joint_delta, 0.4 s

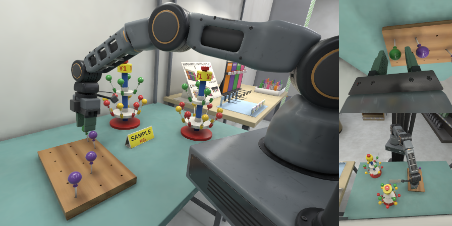R joints -33 73 46 8 61 -81, 568 359 91, -6 10 -99, -94 -35 2, 44. Torso joints 536. Base. Camera -72 400 365, 81 -49 -34, -49 -87 7

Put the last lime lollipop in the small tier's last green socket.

R498526476498501503500 B500500500
